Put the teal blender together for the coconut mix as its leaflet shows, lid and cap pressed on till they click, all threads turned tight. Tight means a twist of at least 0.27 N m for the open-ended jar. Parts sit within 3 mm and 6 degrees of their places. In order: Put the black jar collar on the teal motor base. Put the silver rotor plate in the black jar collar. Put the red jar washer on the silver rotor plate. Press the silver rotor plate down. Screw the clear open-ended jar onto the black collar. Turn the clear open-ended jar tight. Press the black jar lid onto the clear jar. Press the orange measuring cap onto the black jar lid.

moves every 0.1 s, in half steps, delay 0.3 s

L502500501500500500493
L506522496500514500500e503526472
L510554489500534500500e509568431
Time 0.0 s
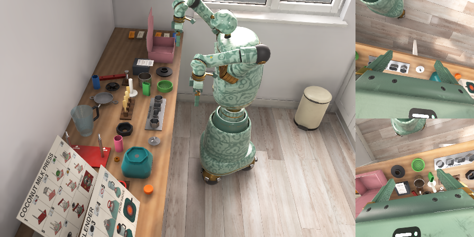C542 R509736688500600501494501400110e531697754 L535760578501600500495501400110e604689576

R503498499 L512584483500556500500e509608406
L512600483499574502500e505614415
L511594487497570501500e501582448
L509576492497554501500e497548472
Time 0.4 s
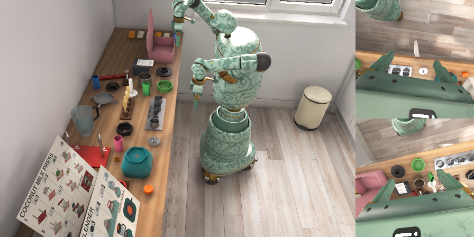C542 R509736688500600501494501400110e531697755 L536771576501600501472501404103e606702564

L508548496498532499500e497528484
L505520497e498512493
Le500502500
hold
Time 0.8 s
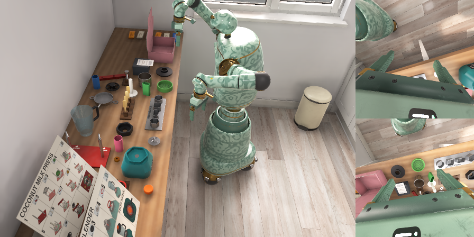C542 R509736688500600501494501400110e531697755 L538786574500600500437500422103e606714556

hold
hold
hold
hold
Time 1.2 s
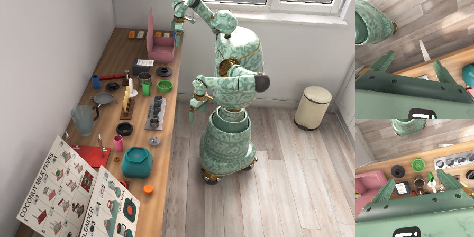C542 R509736688500600501494501400110e531697755 L538788574500600500435500424103e605716556

hold
B500501499
B503506493
B508516482
L499500497 B514527470
B519536459
B523543451
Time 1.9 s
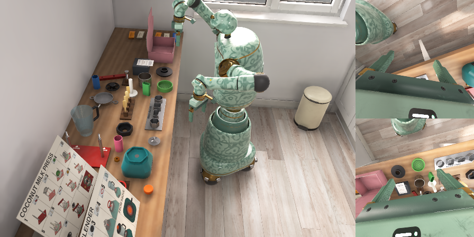C542 R508736688500600501493501400110e531697754 L536787573500600500434500425103e604715555

B527549444
B529553440
B530554438
B529553440
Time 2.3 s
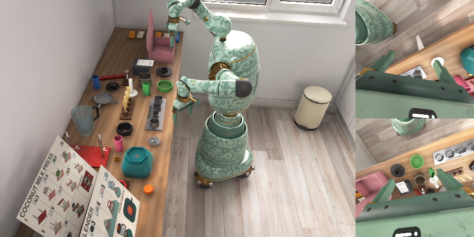C542 R499736685500600501478501402110e531697747 L509787568500600500424500435103e572715539

B527550443
B524544449
B520537458
B515528468
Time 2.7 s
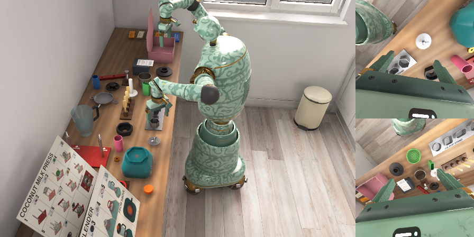C542 R487736684500600501463501407110e530697741 L479788566500600500415500448103e542715529

B509518480
B504508491
hold
hold
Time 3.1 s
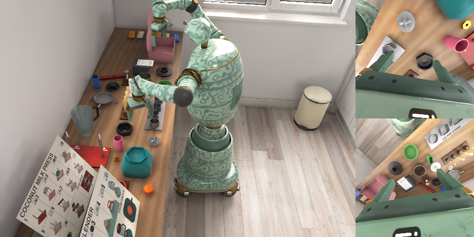C542 R479736684501600501452501412110e529697736 L458788568500600500409500458103e513715524

hold
hold
hold
R504490500e506490497 L502490500e503474508
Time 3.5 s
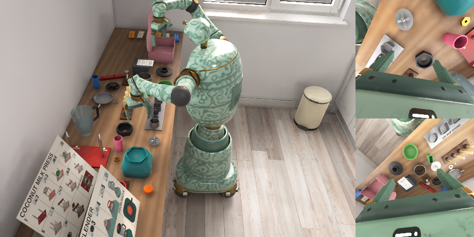C542 R479736685500600501452501412110e528697735 L457787569500600500409500459103e510715523

R504476500e511472493 L502476500e504442514
R504460498500500502500e515458488 L504462500500500502500e502424516
R504450498e516450486 L504452500e502422514
R504444498e516448484 L502446498e503426512
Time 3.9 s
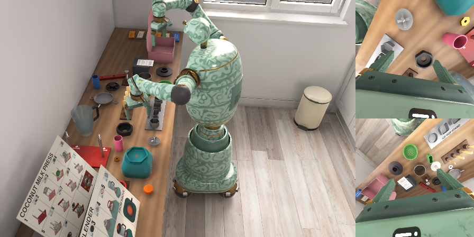C542 R479734684500600501452501412110e529696735 L457786569500600500409500459103e510714524

R502448500e514450484 L500448500e501434508
R500456502e510454487 L500454500e498444504
R500460500e509458489 L500458500e496450502
R500460500e509458489 L500460502e496452500
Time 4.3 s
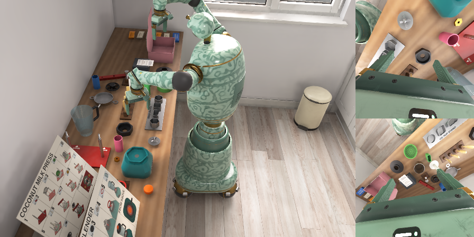C542 R480723684500600501452501412110e532686732 L457776568499600500409499459103e511697527

R500458500e509458489 L500460502e496452502
R500460500e507460489 L500460500e496454500
R500462502e507460491 L500460500e496452500
R498460502e507458489 L500460500e494450503
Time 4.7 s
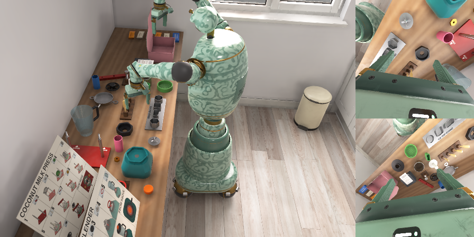C542 R480715684500600501452501412110e535676729 L457767569499600500409499459103e510686528

R498464502e505460491 L500464502e492452503
R498478500e502470496 L500476500500500498500e488462501
Le490480503
hold
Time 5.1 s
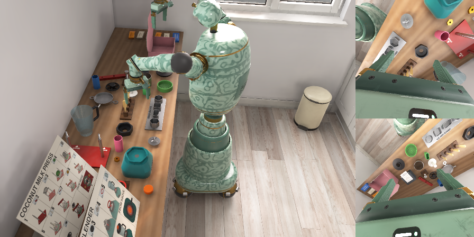C542 R480706684500600501452501412110e536667727 L457758569499600500409499459103e509675528

R500500502 L500500502
R502496502500500500500
hold
L498506500
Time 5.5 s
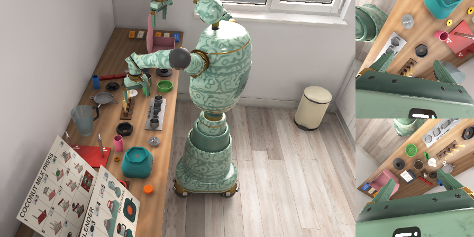C542 R479705684500600501452501412110e536664726 L456757569500600500409500459103e507670529

L485534506500496500500
L471566512500490500500
L458596517500482502500
L450614522502478502500
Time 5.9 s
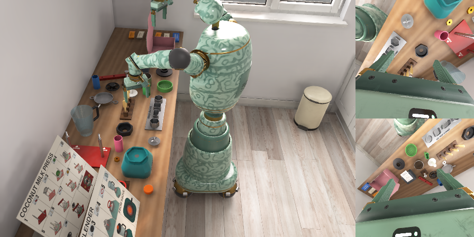C542 R479704685500600501452501412110e537664726 L456758569500600500409500458103e507671529

L448624522502474502500
L452618522500474502500e431630492
L464592516500480502500
L473566509500484502500e477594495
